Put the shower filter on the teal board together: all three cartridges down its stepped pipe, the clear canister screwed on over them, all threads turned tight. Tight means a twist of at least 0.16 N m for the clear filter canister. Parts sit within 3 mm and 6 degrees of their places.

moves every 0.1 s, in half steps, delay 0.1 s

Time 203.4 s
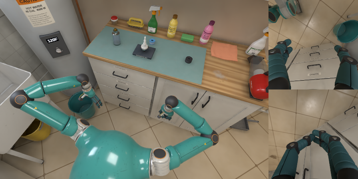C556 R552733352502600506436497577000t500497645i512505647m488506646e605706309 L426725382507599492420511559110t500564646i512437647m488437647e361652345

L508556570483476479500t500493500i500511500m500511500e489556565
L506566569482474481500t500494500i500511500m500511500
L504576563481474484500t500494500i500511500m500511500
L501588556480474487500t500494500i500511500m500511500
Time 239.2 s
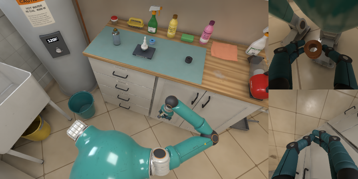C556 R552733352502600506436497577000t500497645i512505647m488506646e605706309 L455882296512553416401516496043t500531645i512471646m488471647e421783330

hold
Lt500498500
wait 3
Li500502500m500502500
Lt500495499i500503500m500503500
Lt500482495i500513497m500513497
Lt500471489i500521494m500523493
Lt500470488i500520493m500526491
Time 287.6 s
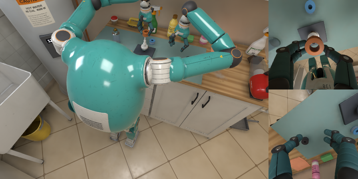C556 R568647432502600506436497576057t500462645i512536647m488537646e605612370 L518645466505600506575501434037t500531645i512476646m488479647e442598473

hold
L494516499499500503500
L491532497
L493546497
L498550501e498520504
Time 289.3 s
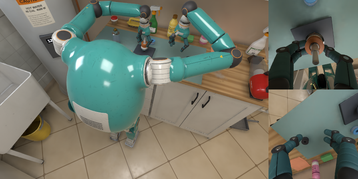C556 R568647432502600506436497576057t500462645i512536647m488537646e605612370 L517668466503600506576502435040t500533645i512475647m488478647e441609474

Lt500499500i500500501m500500501
L500502500t500501500i500499500m500499500
Lt500502500i500497500m500497500
Lt500503499i500496499m500497499
Lt500507500i500490500m500488500
R500500500 Lt500515500i500483500m500480500
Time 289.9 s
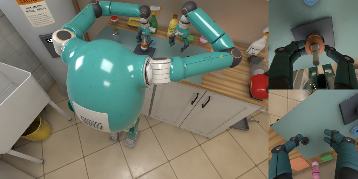C556 R568647432502600506436497576057t500462645i512536647m488537646e605612370 L517668466503600506576502435053t500539645i512468646m488470647e441610474

Lt500510500i500486500
Lt500504500
Lt500499500
R495504510 L500488500
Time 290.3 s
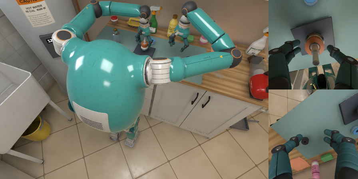C556 R568647432502600506436497576057t500462645i512536647m488537646e605612370 L517668466503600506576502435072t500546645i512457646m488457647e441610474

R485510529e494496530 L500468500
R474516552e487486549 L497456499
R465522571e478490569 L493458500
R458526582e471508583 L477458501
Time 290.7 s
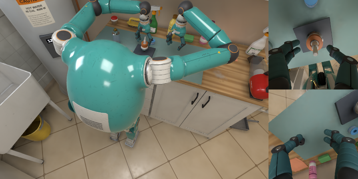C556 R563650442502600506436497577057t500462645i512536647m488537646e602611380 L517660465503600506576502435072t500546645i512457646m488456647e441605474

R457532588 L453466502
R457530588 L431464507
R457528588 L412464512e413476513
R455530589 L402470521500500500500
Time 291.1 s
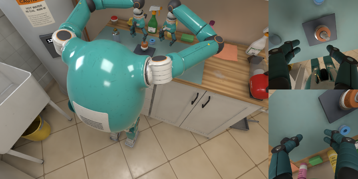C556 R554657461502600505436497577057t500462645i512536647m488537646e593616399 L503652467503600506576502435072t500546645i512457646m488456647e427601477

R454532587502500499500 L401476528
R454534587 L400482534500500500500
R457534588 L400486534
R459534584502500499500 L399492532
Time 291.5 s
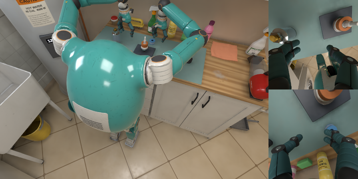C556 R544664480502600505436497577057t500462645i512536647m488537646e580619415 L481648474504600507576501435072t500546645i512457646m488456647e405599476

R464536576 L399498532500500500500
R472536559 L412504533
R482534535 L432508535
R494524516 L460514541
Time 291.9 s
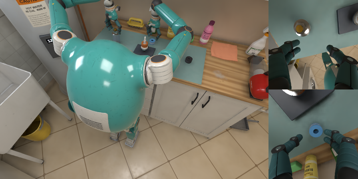C556 R538672494502600505436497577057t500462645i512536647m488537646e567621423 L461649482504600507576501435072t500546645i512457646m488456647e386600471

R501512504 L488518548500500500500
R501504502500500500500 L514522558e517508508
L534524566
L539522560
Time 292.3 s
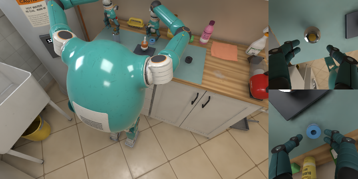C556 R538673494502600506436497577057t500462645i512536647m488537646e566622424 L464653493504600506576501435072t500546645i512457646m488456647e388602473

L534516542
L522508524502500499500
L509502511
L502502503
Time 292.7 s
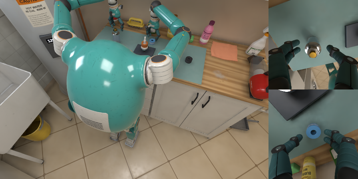C556 R538673494502600506436497577057t500462645i512536647m488537646e566622424 L469655499504600506576501434072t500546645i512457646m488456647e394604475

hold
hold
hold
R501520502
R502540503
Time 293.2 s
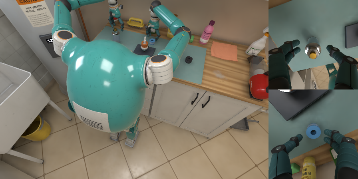C556 R538673494502600506436497577057t500462645i512536647m488537646e566623424 L469656499504600506576501434072t500546645i512457646m488456647e394604475

R501546504
R499534503
R500520500
R500508500
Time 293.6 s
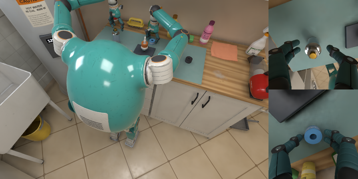C556 R538682495502600505436497577057t500462645i512536647m488537646e565627423 L469656499504600506576501434072t500546645i512457646m488456647e394604475

R500502500
hold
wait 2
Rt500505500i500495500m500495500
hold
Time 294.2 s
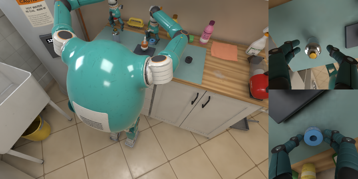C556 R538683495502600506436497577057t500462645i512536647m488537646e565627423 L469656499505600507576501434072t500546645i512457646m488456647e394604475

Rt500505500i500495500m500495500
Rt500505500i500495500m500495500
Rt500505500i500495500m500495500
Rt500505500i500495500m500495500
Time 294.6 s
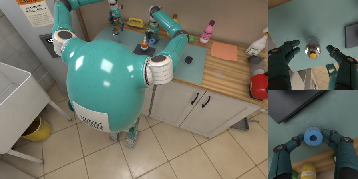C556 R538683495502600506436497577043t500469646i512529647m488529647e565627423 L469656499505600506576501434072t500546645i512457646m488456647e394604475

Rt500501500i500499500m500499500
Rt500513497i500490498m500490498
Rt500526490i500480494m500480494
Rt500535484i500472490m500473490
R499490498
R499470496t500534485i500472490m500472490
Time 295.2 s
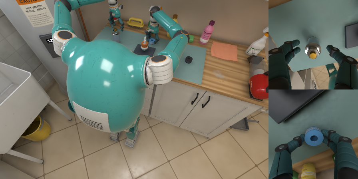C556 R538683495502600505436497577039t500472645i512528647m488528646e566627423 L469656499504600506576501434072t500546645i512457646m488456647e394604475

R499454484
R499446465t500533485e532472484
R499444443
R500442426t500530487i500474491m500474491
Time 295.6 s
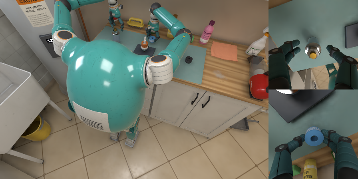C556 R538671487502600506436497577038t500473645i512528647m488528646e572621420 L469655499505600507576501434072t500546645i512457646m488456647e394604475

R498444416t500533485i500472490m500471490
R495444412
R494444418e543458463
R489444428e534442468
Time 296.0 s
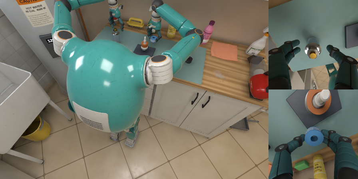C556 R537660471503600506436497576038t500473645i512528647m488528646e583616411 L469656499505600506576501434072t500546645i512457646m488456647e394604475

R481444445e520436480
R476448463e504448495
R469452482
R463460495t500531487i500473491m500473491e480470518
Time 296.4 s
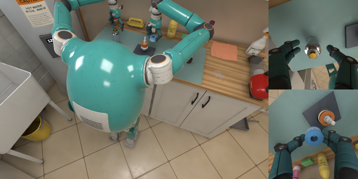C556 R532648461502600506436497577038t500473645i512528647m488528646e585605410 L469656499504600506576501434072t500546645i512457646m488456647e394604475

R459474507t500525491i500478493m500478493e474466522
R457488518t500524492i500479494m500479494e467470526
R458500523e465486527
R468508521
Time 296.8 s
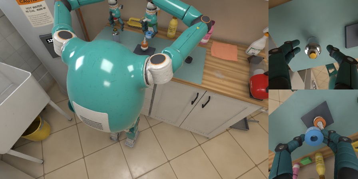C556 R523644464502600505436497577039t500472645i512528647m488528646e578600415 L469655499505600507576501434072t500546645i512457646m488456647e394604475

R481510515
R489506509
hold
R498500501
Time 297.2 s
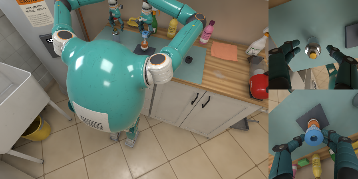C556 R520646466502600505436497577039t500472645i512528647m488528646e575600417 L469656499504600506576501434072t500546645i512457646m488456647e394604475

hold
hold
hold
R500516500
R500532500501500502500
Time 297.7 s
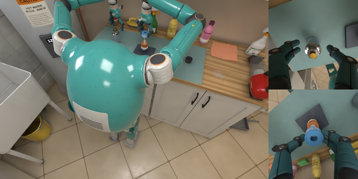C556 R520647466502600506436497577039t500472645i512528647m488528646e575601417 L469655499505600507576501434072t500546645i512457646m488456647e394604475

R500536500
R502532499
R500530500
R500528500
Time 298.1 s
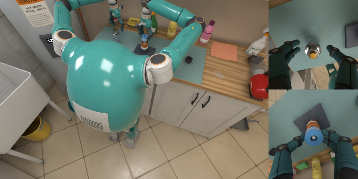C556 R520654466501600506436496577039t500472645i512528647m488528646e576605417 L469656499505600506576501434072t500546645i512457646m488456647e394604475

R500524500
R500522500
R500518500
R500516500
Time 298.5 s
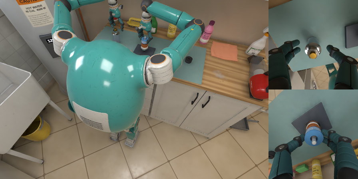C556 R520660466501600506436496577039t500472645i512528647m488528646e577608417 L469656499505600506576501434072t500546645i512457646m488456647e394604475

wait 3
R500500500t500519494i500484496m500484496
Rt500506499i500495499m500495499
Rt500499500i500501500m500501500
Rt500498500i500502500m500502500
Rt500497500i500503500m500503500
Rt500497500i500504500m500504500
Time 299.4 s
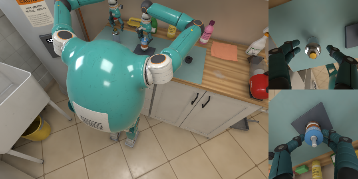C556 R520660466501600506436496577045t500468645i512531647m488531647e577609417 L469656499504600506576501434072t500546645i512457646m488456647e394604475

Rt500493500i500507500m500507500
Rm500505500
hold
hold
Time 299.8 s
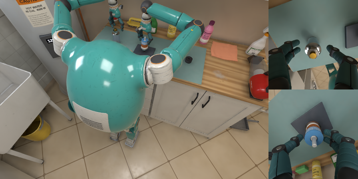C556 R520660466501600506436496577057t500462645i512537647m488536647e577609417 L469656499505600506576501434072t500546645i512457646m488456647e394604475

R500496500
R500478500
R502460499
R505450497
R509450492
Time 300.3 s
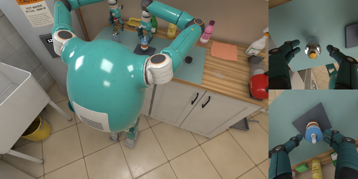C556 R521653466501600506436496577057t500462645i512537647m488536647e577605417 L469656499505600507576501434072t500546645i512457646m488456647e394604475

R522452483
R539458475
R559472469
R574488466e552490445
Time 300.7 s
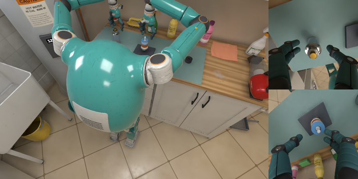C556 R526645462501600506436496576057t500462645i512537647m488536647e583601410 L469656499505600506576501434072t500546645i512457646m488456647e394604475

R591508467e558498431
R599522469
R601528472
R600534473
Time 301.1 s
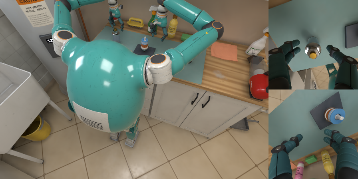C556 R549648454501600506436496576057t500462645i512537647m488536647e595602395 L469655499505600507576501434072t500546645i512457646m488456647e394604475

R602534474 L500500500
R602534474
R601536475
R601536475
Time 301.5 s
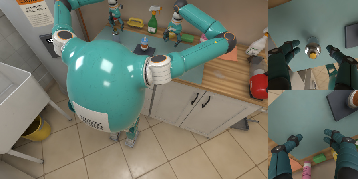C556 R568654449501600506436496576057t500462645i512537647m488536647e602605379 L469655499505600506576501434072t500546645i512457646m488456647e394604475

R601536475e516498440
R599536476
R595540477
R582542480
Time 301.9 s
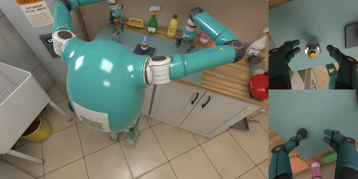C556 R589662443501600506436497576057t500462645i512537647m488536647e605606367 L469655499505600507576501434072t500546645i512457646m488456647e394604475

R556538487
R532532494
R513518498
R504506499
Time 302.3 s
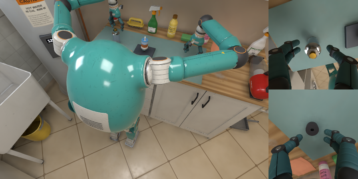C556 R600670441502600506436497576057t500462645i512537647m488536647e606607364 L469656499505600506576501434072t500546645i512457646m488456647e394604475

hold
hold
hold
R497518499
R494536499
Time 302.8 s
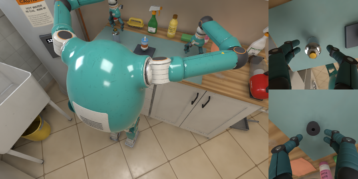C556 R600673441502600506436497576057t500462645i512537647m488536647e606608364 L469655499505600507576501434072t500546645i512457646m488456647e394604475

R496546498
R497542499
R500536500
R500528500
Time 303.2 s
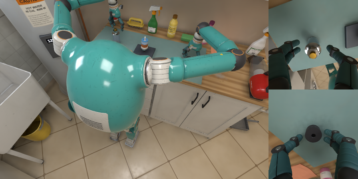C556 R600680441502600506436497576057t500462645i512537647m488536647e606612365 L469655499504600506576501434072t500546645i512457646m488456647e394604475

R500518500
hold
hold
R500500500
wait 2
Rt500505500i500495500m500495500
hold
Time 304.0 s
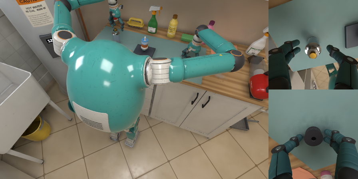C556 R600683441502600506436497576053t500464645i512535647m488534647e606613365 L469655499505600506576501434072t500546645i512457646m488456647e394604475

Rt500505500i500495500m500495500
Rt500505500i500495500m500495500
Rt500505500i500495500m500495500
Rt500505500i500495500m500495500
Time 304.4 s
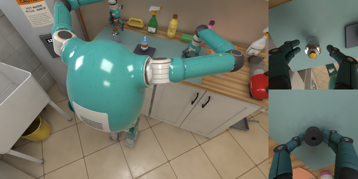C556 R600683441502600506436497576043t500469645i512530647m488529647e606613365 L469655499505600506576501434072t500546645i512457646m488456647e394604475

Rt500501500i500498500m500495500
Rt500507499i500494499m500495499
Rt500520494i500484496m500485496
Rt500533486i500475491m500476491
R498490501t500535484i500473490m500474490
R494470502t500535484i500472490m500472490
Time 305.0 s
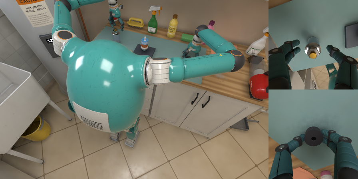C556 R600683441502600506436497576038t500472645i512528647m488527646e606612365 L469655499504600506576501434072t500546645i512457646m488456647e394604475

R480454506
R459446510
R436446515e495480525
R419448522e493482538
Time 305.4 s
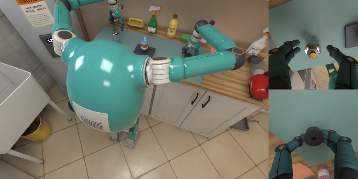C556 R594673442502600506436497576038t500473645i512528646m488527646e606609367 L469655499504600507576501434072t500546645i512457646m488456647e394604475

R409448526
R407452525
R405450526
R405454523
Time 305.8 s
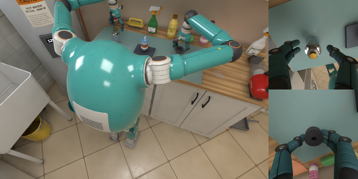C556 R574662448502600506436497577038t500473645i512528646m488527646e603607379 L469655499505600507576501435072t500546645i512457646m488456647e394604475

R407454525
R405452526
R405452523499500498500e460478571
R405454523e456474572
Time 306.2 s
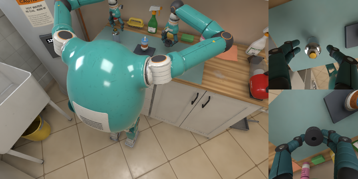C556 R554652453502600506436497577038t500473645i512528646m488527646e596604394 L469656499504600506576501435072t500546645i512457646m488456647e394604475

R405460526e449478572
R405472531e444486572
R410478534
R417498535
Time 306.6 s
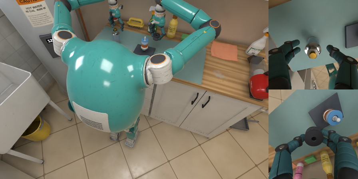C556 R531644460503600505436498577038t500473645i512528646m488527646e584600409 L469655499504600507576501434072t500546645i512457646m488456647e394604475

R434508531
R456510524
R477508515
R488504508
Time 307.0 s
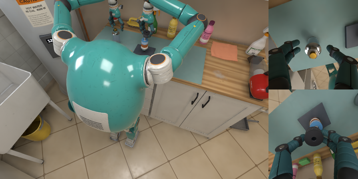C556 R521645465503600505436498577038t500473645i512528646m488527646e576601417 L469656499504600506576501434072t500546645i512457646m488456647e394604475

R495502503
R498500501
hold
hold
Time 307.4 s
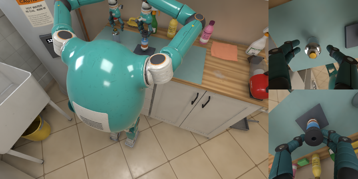C556 R520646466502600506436497577038t500473645i512528646m488527646e575601417 L469655499505600507576501434072t500546645i512457646m488456647e394604475

R500508500501500502500
R503518501
R503524501499500503500
R501524502
R500522500
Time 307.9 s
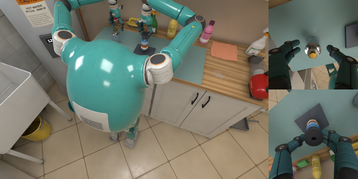C556 R520649466501600506436496577038t500473645i512528646m488527646e576604417 L469656499505600506576501434072t500546645i512457646m488456647e394604475

R499520498
R500518500
R500514500
R500508500
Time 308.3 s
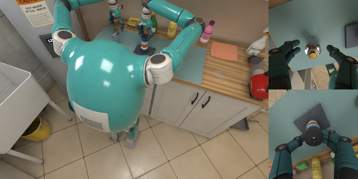C556 R520654466501600506436496577038t500473645i512528646m488527646e576606417 L469655499504600506576501434072t500546645i512457646m488456647e394604475

hold
hold
Rt500526490i500478493m500479493 L485496484
Rt500509498i500492499m500492499 L469492470
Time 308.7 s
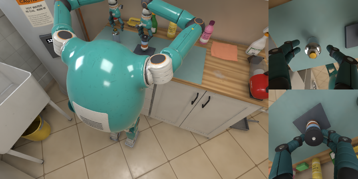C556 R520654466501600506436496577038t500473645i512528647m488527646e577606417 L468655498504600507575501434072t500546645i512457646m488456647e393604474

Rt500499500i500501500m500501500 L462486460
Rt500498500i500502500m500502500 L466486458
Rt500498500i500503500m500503500 L473496465
Rt500497500i500504500m500504500 L480510473
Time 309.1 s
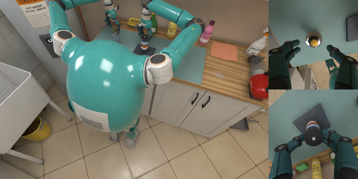C556 R520654466501600506436496577043t500470645i512530647m488529647e577606417 L461653490505600507576501434072t500546645i512457646m488456647e384602471

Rt500492500i500508500m500509500 L482530483
Rt500493500i500506500m500507500 L484546494
Rm500504500 L492546503
L505538511
